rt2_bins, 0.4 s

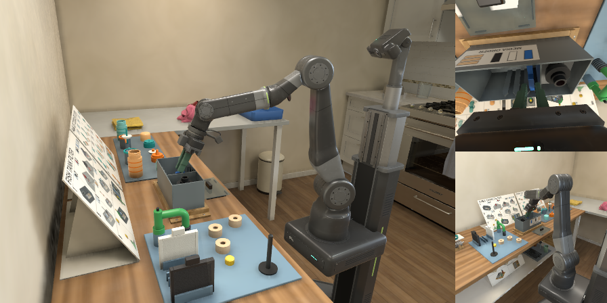R 558 -249 136, 44 -3 -90, 8 100 1, 16. Base. Camera 908 745 573, -45 -83 -34, -88 47 3

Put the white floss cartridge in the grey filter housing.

0 143 171 158 128 128 128 178 128 128 128
